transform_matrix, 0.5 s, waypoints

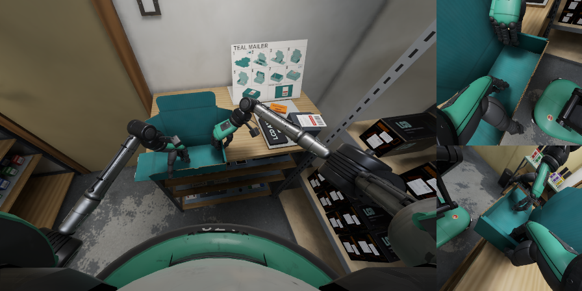R 471 -22 864, 1 -4 -100, -24 97 -4, 4, tips 16 43 122, 22 62 125, 4 61 126, -12 60 121, -28 59 109. L 364 153 875, -45 -3 -89, -82 42 40, 94, tips 15 5 124, 21 -103 125, 4 -104 125, -15 -105 122, -28 -103 103. Base. Head 0 53. Camera 87 0 1409, 58 0 -81, 0 -100 0
right matrix: -0.971 -0.238 0.010 0.471 -0.238 0.970 -0.040 -0.022 0.000 -0.041 -0.999 0.864; gripper: 0.004; thumb: 0.016 0.043 0.122; index: 0.022 0.062 0.125; middle: 0.004 0.061 0.126; ring: -0.012 0.060 0.121; little: -0.028 0.059 0.109
left matrix: -0.361 -0.817 -0.450 0.364 -0.909 0.416 -0.027 0.153 0.210 0.399 -0.892 0.875; gripper: 0.094; thumb: 0.015 0.005 0.124; index: 0.021 -0.103 0.125; middle: 0.004 -0.104 0.125; ring: -0.015 -0.105 0.122; little: -0.028 -0.103 0.103
base: 0.000 0.000 0.000
head: -0.001 0.918

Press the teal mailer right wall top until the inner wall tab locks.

right matrix: -0.972 -0.237 0.010 0.470 -0.237 0.971 -0.041 -0.021 0.000 -0.042 -0.999 0.864; gripper: 0.000; thumb: 0.019 0.067 0.109; index: 0.020 0.043 0.118; middle: 0.005 0.054 0.123; ring: -0.013 0.058 0.120; little: -0.028 0.058 0.109
left matrix: -0.204 -0.949 -0.240 0.359 -0.974 0.223 -0.051 0.110 0.102 0.223 -0.969 0.887; gripper: 0.086; thumb: 0.015 0.005 0.125; index: 0.021 -0.100 0.125; middle: 0.004 -0.096 0.125; ring: -0.013 -0.096 0.122; little: -0.028 -0.097 0.106
head: 0.001 0.917
